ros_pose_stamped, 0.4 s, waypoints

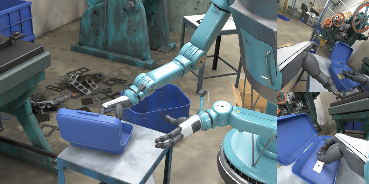R 741 -20 494, 37 70 -60, 88 -47 0, 10, tips 15 33 124, 21 58 126, 4 58 125. L 598 98 546, 81 -51 -29, -55 -84 -6, 96, tips 15 36 106, 21 -130 107, 4 -130 108. Camera 1017 1052 1257, -30 -82 -48, -95 32 4
right_pose: {position: {x: 0.7415, y: -0.0197, z: 0.4945}, orientation: {x: -0.768, y: -0.461, z: -0.381, w: 0.230}}
right_gripper: {position: 0.0101}
right_thumb: {thumb_x: 0.0149, thumb_y: 0.0329, thumb_z: 0.1244}
right_index: {index_x: 0.0209, index_y: 0.0579, index_z: 0.1255}
right_middle: {middle_x: 0.0042, middle_y: 0.0582, middle_z: 0.1254}
left_pose: {position: {x: 0.5978, y: 0.0979, z: 0.5463}, orientation: {x: 0.763, y: -0.247, z: 0.579, w: 0.147}}
left_gripper: {position: 0.0960}
left_thumb: {thumb_x: 0.0151, thumb_y: 0.0362, thumb_z: 0.1064}
left_index: {index_x: 0.0212, index_y: -0.1297, index_z: 0.1069}
left_middle: {middle_x: 0.0040, middle_y: -0.1301, middle_z: 0.1081}

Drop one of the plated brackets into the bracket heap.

right_pose: {position: {x: 0.7410, y: -0.0201, z: 0.4942}, orientation: {x: -0.768, y: -0.460, z: -0.381, w: 0.230}}
right_gripper: {position: 0.0000}
right_thumb: {thumb_x: 0.0152, thumb_y: 0.0404, thumb_z: 0.1244}
right_index: {index_x: 0.0209, index_y: 0.0509, index_z: 0.1256}
right_middle: {middle_x: 0.0042, middle_y: 0.0506, middle_z: 0.1255}
left_thumb: {thumb_x: 0.0154, thumb_y: 0.0364, thumb_z: 0.1058}
left_index: {index_x: 0.0212, index_y: -0.1299, index_z: 0.1068}
left_middle: {middle_x: 0.0041, middle_y: -0.1306, middle_z: 0.1087}
